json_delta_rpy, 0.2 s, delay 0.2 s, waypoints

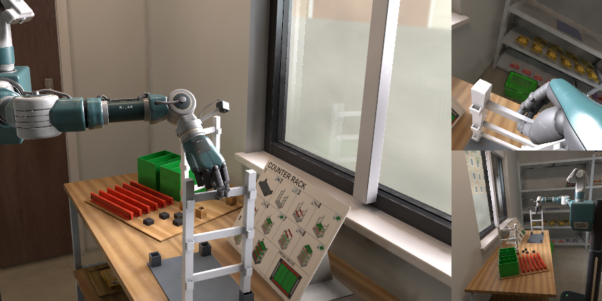R 617 -562 332, 24 3 -97, 20 -98 2, 3, tips 15 37 125, 24 54 126, 6 55 125, -10 43 56, -22 42 51. Base. Camera 394 -1628 776, 21 93 -30, 98 -21 2

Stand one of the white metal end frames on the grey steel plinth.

{"arm": {"position": {"x": 0.0, "y": 0.0, "z": -8.0}, "grip": 0.00, "thumb": {"thumb_x": 2.5, "thumb_y": 17.9, "thumb_z": -6.2}, "index": {"index_x": -2.0, "index_y": -9.2, "index_z": -3.6}, "middle": {"middle_x": -0.7, "middle_y": -8.6, "middle_z": -3.7}, "ring": {"ring_x": -0.1, "ring_y": 0.2, "ring_z": -0.1}, "little": {"little_x": 0.7, "little_y": -0.9, "little_z": 0.0}}, "base": {"forward": 0.0, "left": 0.2, "turn_left": 0.0}}
